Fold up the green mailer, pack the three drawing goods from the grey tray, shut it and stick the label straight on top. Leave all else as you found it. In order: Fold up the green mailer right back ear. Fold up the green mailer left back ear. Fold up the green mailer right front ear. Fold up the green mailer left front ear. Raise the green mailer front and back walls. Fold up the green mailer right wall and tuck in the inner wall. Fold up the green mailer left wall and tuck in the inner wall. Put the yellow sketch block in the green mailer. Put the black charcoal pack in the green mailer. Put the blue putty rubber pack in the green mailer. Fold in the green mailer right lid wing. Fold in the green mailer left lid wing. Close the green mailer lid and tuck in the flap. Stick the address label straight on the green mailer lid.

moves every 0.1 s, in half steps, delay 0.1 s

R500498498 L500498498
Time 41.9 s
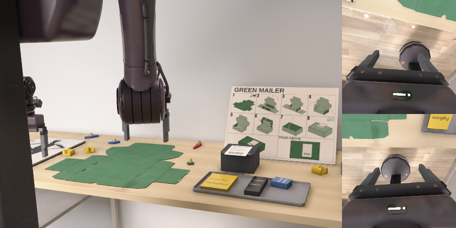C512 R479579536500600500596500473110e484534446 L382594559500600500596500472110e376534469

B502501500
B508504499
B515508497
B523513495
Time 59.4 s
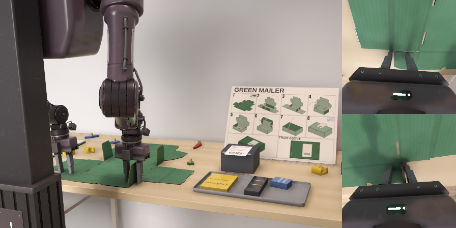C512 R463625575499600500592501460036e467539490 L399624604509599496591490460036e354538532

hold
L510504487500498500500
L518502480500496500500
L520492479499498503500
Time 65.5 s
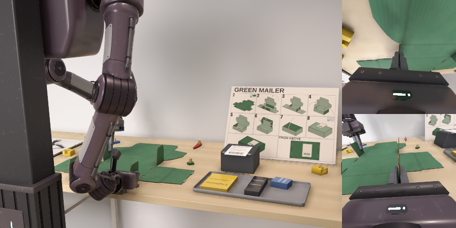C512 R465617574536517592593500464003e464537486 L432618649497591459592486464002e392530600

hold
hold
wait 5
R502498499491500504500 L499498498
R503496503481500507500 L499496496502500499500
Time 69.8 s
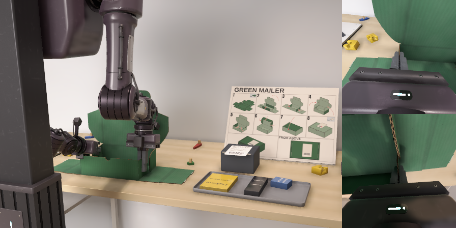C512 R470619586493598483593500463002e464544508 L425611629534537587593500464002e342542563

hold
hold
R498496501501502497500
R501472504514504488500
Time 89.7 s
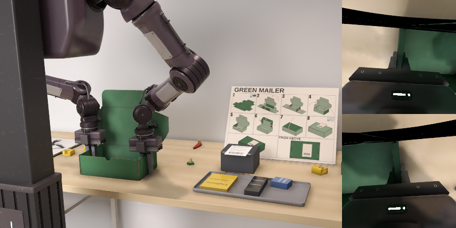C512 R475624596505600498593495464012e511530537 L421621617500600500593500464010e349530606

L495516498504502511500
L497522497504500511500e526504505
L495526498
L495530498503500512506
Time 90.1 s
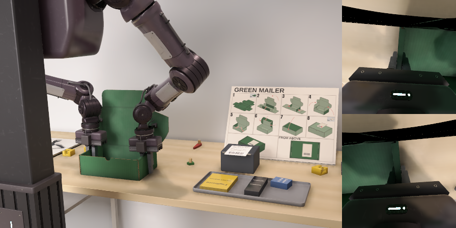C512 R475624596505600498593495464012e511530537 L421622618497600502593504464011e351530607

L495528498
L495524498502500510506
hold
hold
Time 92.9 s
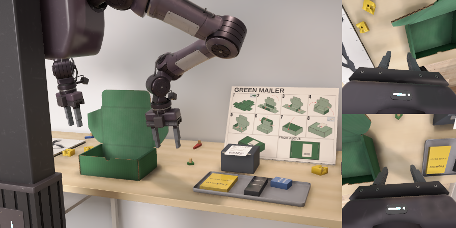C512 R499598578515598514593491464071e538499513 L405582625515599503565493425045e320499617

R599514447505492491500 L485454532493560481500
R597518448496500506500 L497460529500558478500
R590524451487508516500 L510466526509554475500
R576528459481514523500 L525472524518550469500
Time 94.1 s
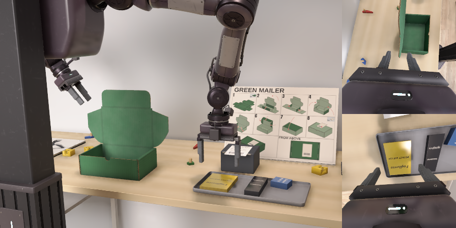C512 R534606560499600500590500457108e540487504 L415564640561579488465513407045e310490611

hold
hold
hold
hold
R501522497
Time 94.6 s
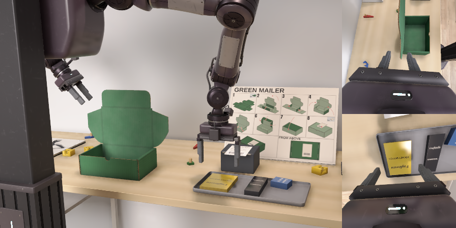C512 R534606560500600500590500457108e540487504 L415564640562578488464514408045e310490611

R504546499
R502550499
R502542499
R501534497
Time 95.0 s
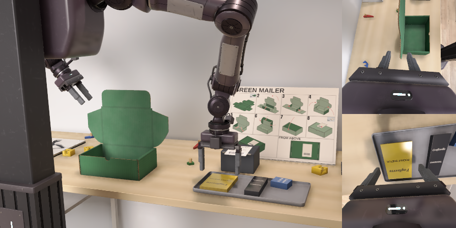C512 R535615560499600500590500457108e539494507 L415564640562578488464514408045e310490611

R499526498
R497520499e498514516
R497514499
hold
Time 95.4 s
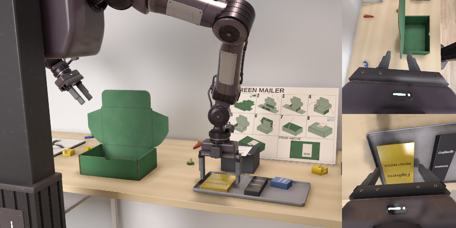C512 R535621560499600500590500457108e539496509 L415564640562578488464514408045e310490611

hold
R499498498500500500470
hold
hold
hold
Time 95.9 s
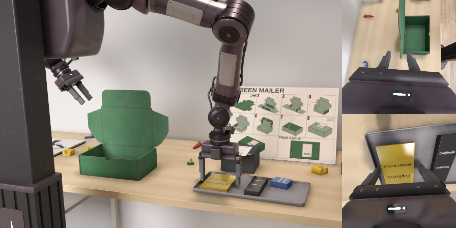C512 R535622560499600500590500457108e539496509 L415564640562578488464514408045e310490611

R497500499 L499498498
hold
hold
hold
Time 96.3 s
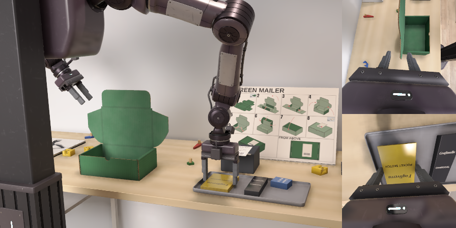C512 R535622560499600500590500457089e539496509 L415564640562578488464514408045e310490611

R496466500
R489432504501500497500
R463424519510506492500
R427436534515512490500
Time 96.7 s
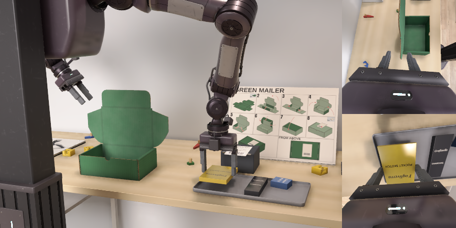C512 R531611562502600503590499456089e540490505 L415564640562578488464514408045e310490611

R408446546518514486500
R403452552520516485500
R396462553514514488500
R396472553507510491500e487566559
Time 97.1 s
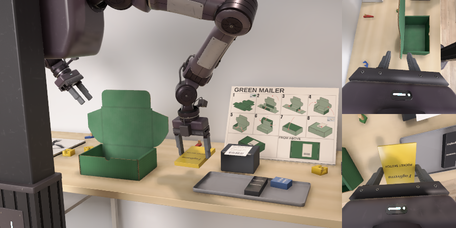C512 R510600573513598515584497445089e539494508 L415564640562578488464514408045e310490611

R394482553499506496500e476582590
R392490552489502500500
R392494552486498502500
R390498553486494503500e436558636
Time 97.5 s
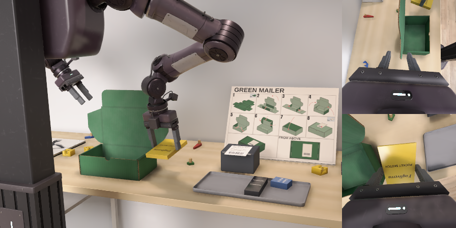C512 R486598585515598510583493444089e530513530 L415564641562578488464514408045e310490611

R390500553488490507500e445514641
R393502556491488510500e449486635
R395504555494484511500e446474623
R399504554494484511500e436484599
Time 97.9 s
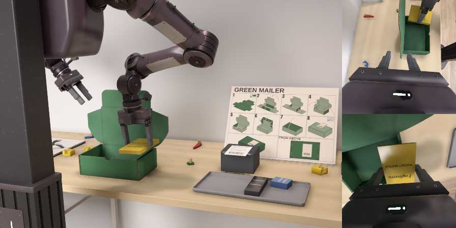C512 R462599598508600503588494453089e518512560 L415565641562578488464514408045e310490611

R409502547496484510500e435498569
R420502541497486510500
R441502530497490508500
R461500520498494505500
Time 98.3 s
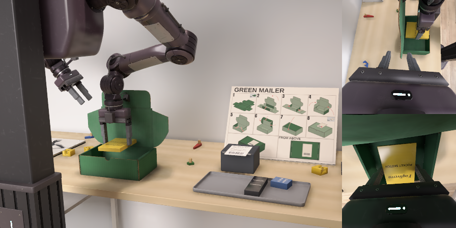C512 R444600608501600500593499462089e505513572 L415564641562578488464514408045e310490611

R480498508
R494498500
R501498497501500502500
hold
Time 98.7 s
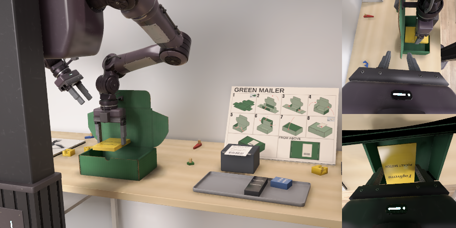C512 R441600610500600500593500463089e503513573 L415564641562578488464514408045e310490611

hold
R499524496
R498552494500498500500
R500564494
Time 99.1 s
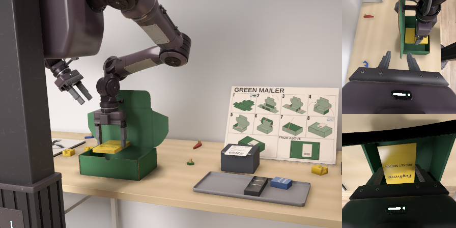C512 R441606609500600499593500464089e501515572 L415564641562578488464514408045e310490611

R500564496
R501556497
R503544497e485508500
R501534497
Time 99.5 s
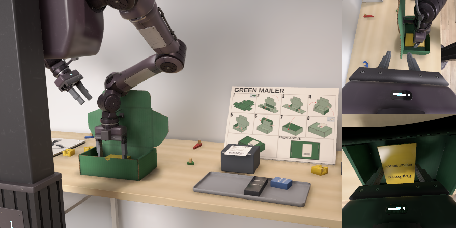C512 R441619609500600499593500464089e498519570 L415564641562578488464514408045e310490611

R502524499502500499511
R501510497
hold
R501500497
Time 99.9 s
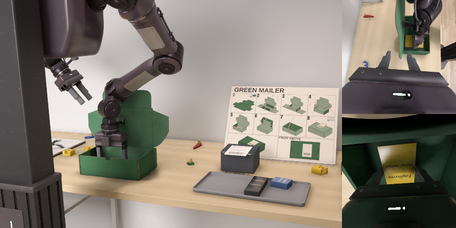C512 R441622609500600500593500464090e497520570 L415564641562578488464514408045e310490611

hold
hold
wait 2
R501464497
R501428497
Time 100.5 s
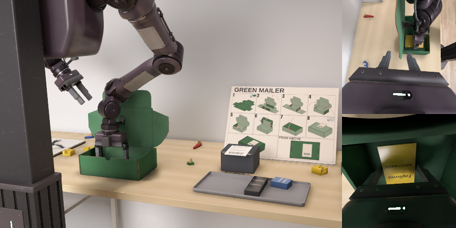C512 R441621609500600500593500464100e498519570 L415564641562578488464514408045e310490611

R505404496e529470512
R513396490500500500463e534466510
R550424473501502497500e556472484
R588462451505506496500e580478453
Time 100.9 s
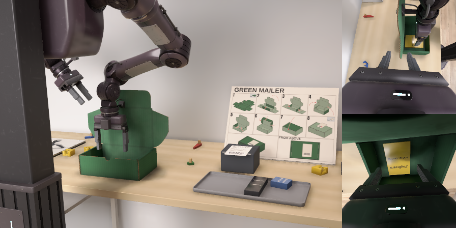C512 R443601608500600501593500464100e507513569 L415564641562578488464514408045e310490611

R607484439505506496500e589478432
R611490438505506496500e583474423
R609494439506504493500
R606496442506502493500
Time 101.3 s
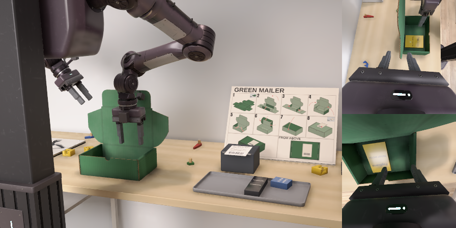C512 R467597595504600505592499460063e527507552 L415564640562578488464514408045e310490611

R606498442507498491500
R609500443509496490500
R609504445509492490500e543444398
R609506445508490488500e532440403
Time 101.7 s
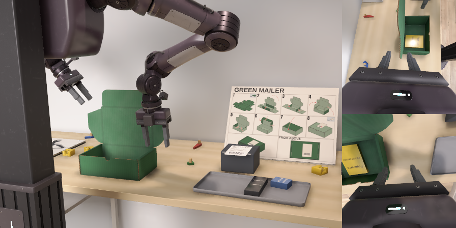C512 R491597583510599511592494461063e539497529 L415564640562578488464514408045e310490611

R610504447508490488500
R609504445508490488500
R609506445508490488500
R608506446507492491500
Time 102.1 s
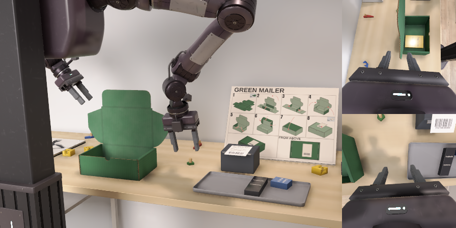C512 R515599571518597518594488468063e542484507 L415564640562578488464514408045e310490611

R608508448503496497500
R606514448495502504500
R605518451488508513500
R601522451483514522500
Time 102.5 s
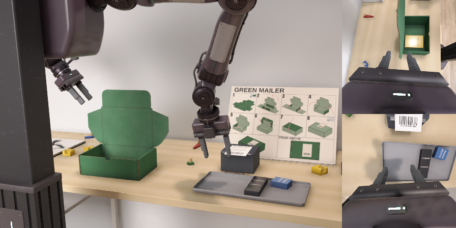C512 R540601559518597517594488469063e540477498 L415564640562578488464514408045e310490611

R590520455481516523500
R576516463482514520500
R553512472486510514500
R535506479491506510500
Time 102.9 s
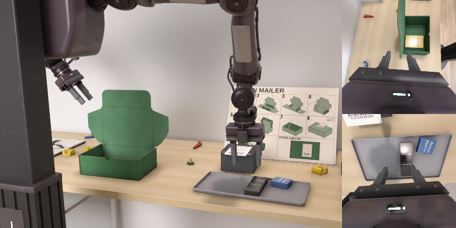C512 R559606551503600503592499460063e541480502 L415564640562578488464514408045e310490611

R517502489495504504500
hold
hold
hold
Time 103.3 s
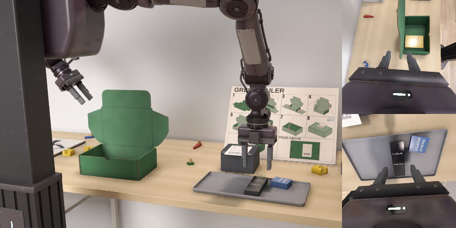C512 R563607549500600500591500458063e541481504 L415564640562578488464514408045e310490611

hold
R499522498
R499544498
R499548498e501526534
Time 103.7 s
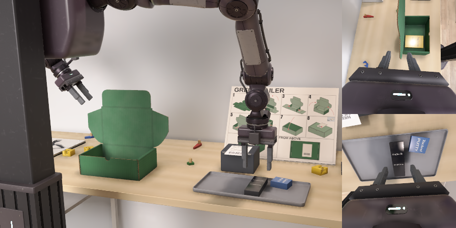C512 R563610549500600500591500458063e541484506 L415564640562578488464514408045e310490611

R500540500
R500530500
R497526497
R499518498
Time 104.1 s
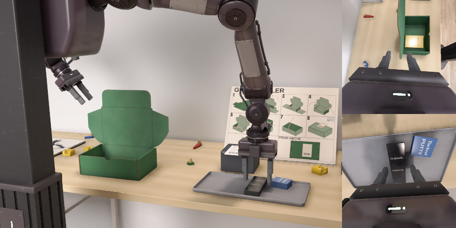C512 R563619549500600500591500458063e541488511 L415564640562578488464514408045e310490611

R497514499
hold
hold
R497498499500500500470
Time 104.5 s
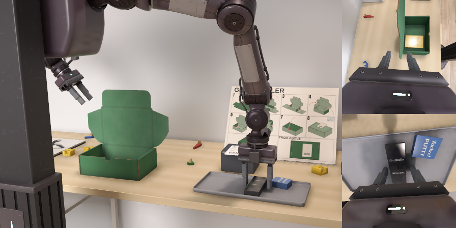C512 R563622549500600500591500458063e541490512 L415564640562578488464514408045e310490611

hold
hold
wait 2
R499498498
hold
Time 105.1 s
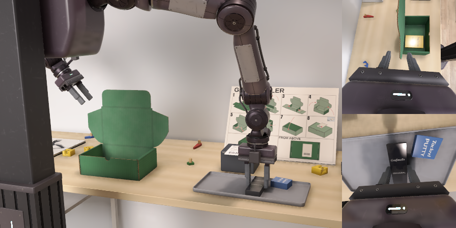C512 R563622549500600500591500458043e541490512 L415564640562578488464514408045e310490611

hold
hold
R497464499
R491434504502502499500
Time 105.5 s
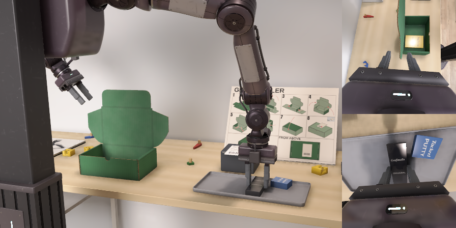C512 R563619549500600500591500458043e541488511 L415564640562578488464514408045e310490611

R462428518509506494500
R429436533513510490500
R410446545516512487500
R402458551519514488500
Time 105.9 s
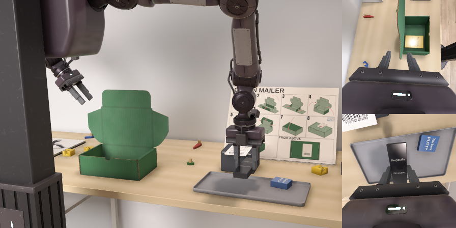C512 R550605555507599508588498452043e541478501 L415564640562578488464514408045e310490611

R398464552519514488500
R399468549513510490500
R396480546506506493500
R394490547499504496500e509542561
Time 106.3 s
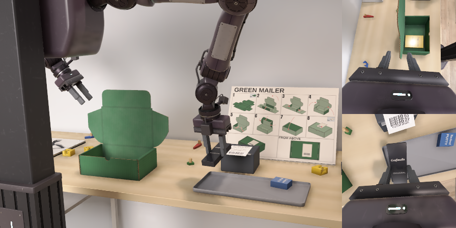C512 R527599567516597517583496444043e541480502 L415564640562578488464514408045e310490611

R392494548496502500500
R394496547492500501500
R389498545490500502500
R391498546492500501500
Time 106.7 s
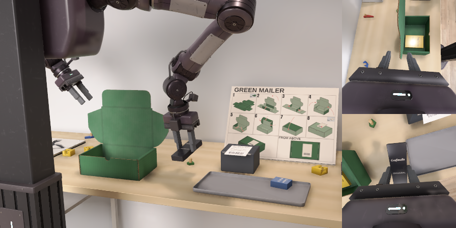C512 R503598578515598512583494444043e541493522 L415564641562578488464514408045e310490611

R392498548492498501500e461562622
R392500548490496502500e450556622
R396502553490490506500e442546608
R401504555490484513500e444532590
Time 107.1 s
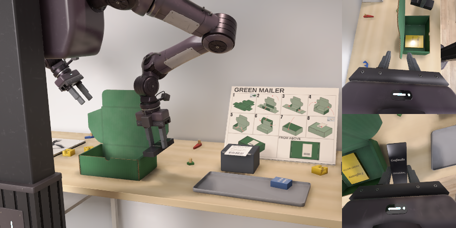C512 R480598589512599505585492448043e530505547 L415564641562578488464514408045e310490611

R413504552491480515500
R428504546493478514500
R447504534496482512500
R466502522497488510500
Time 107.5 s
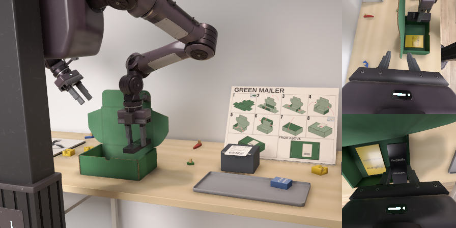C512 R463600600502600500592498462043e520509560 L415564641562578488464514408045e310490611

R483500511
R496498501501498502500
R501498497
hold
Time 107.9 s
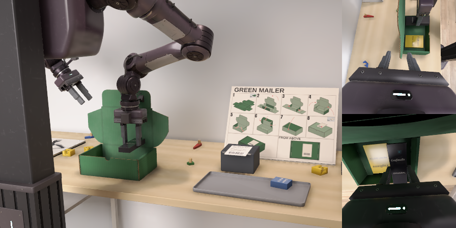C512 R461600601500600500593500464043e519510561 L415564641562578488464514408045e310490611

hold
hold
R501526497
R501552497
R501564497
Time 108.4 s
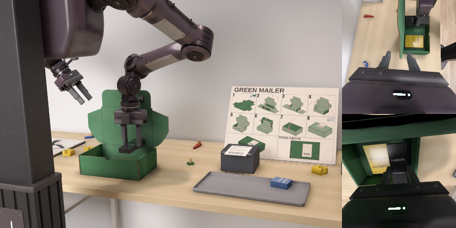C512 R461604602500600500593500464043e518512560 L415564641562578488464514408045e310490611

R501564497e483518500
R501556497e484514502
R501546497
R501536497
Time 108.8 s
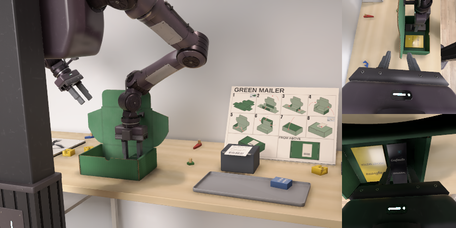C512 R461617602500600500593500464043e514516560 L415564641562578488464514408045e310490611

R501524497500500500512
R501510497
R501502497
hold
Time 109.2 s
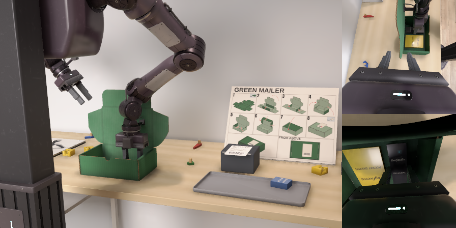C512 R461622602500600499593500465051e513517560 L415564640562578488464514408045e310490611

hold
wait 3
R503498497
hold
hold
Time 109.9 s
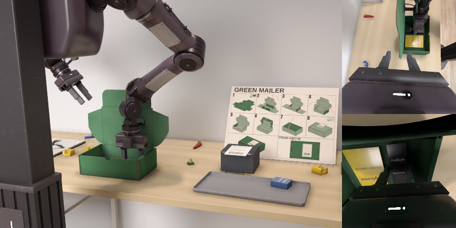C512 R461622601500600499593500464055e513517560 L415564641562578488464514408045e310490611

hold
R497466499
R497430499
R501406497e526466507
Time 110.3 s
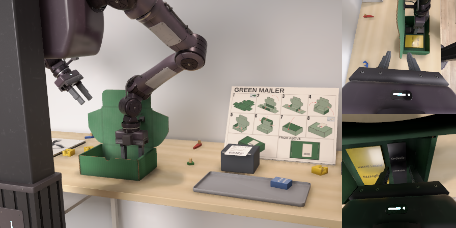C512 R461614602500600500593500464055e515515560 L415564641562578488464514408045e310490611

R511398491498504501518e531460502
R545422467492514501500e545464478
R578456443486524503500
R599480436488524503500
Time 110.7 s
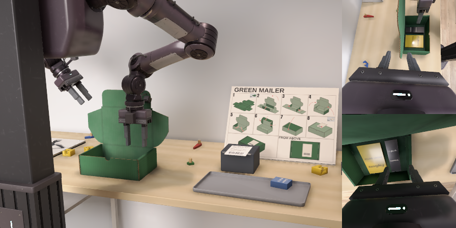C512 R470598595498600495589499455065e526507554 L415565641562578488464514408045e310490611

R606490438493518499500
R608498446504508494500
R611502453511498491500
R613504459514494488500
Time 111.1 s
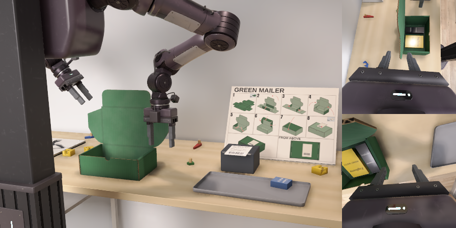C512 R494597584502600497586497449073e537499533 L415564640562578488464514408045e310490611

R611504459514494488500e529448411
R613504459516494487500e520442412
R614504461516492487500
R613504459516492487500
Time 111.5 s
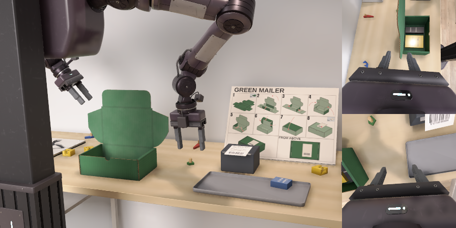C512 R520598575511599509588494453073e542487513 L415564640562578488464514408045e310490611

R613504459517494489500
R613504459513496490500
R611506459509498494500
R610512462501504502500
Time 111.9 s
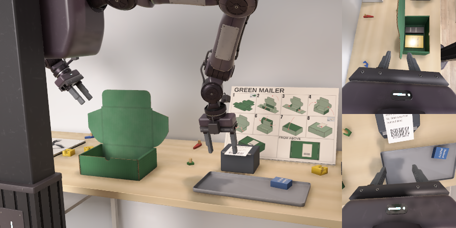C512 R545600566517597518589493455073e541478500 L415564640562578488464514408045e310490611

R610516462493512509500
R607518461487518516500
R602518463485520517500
R591516468485518517500
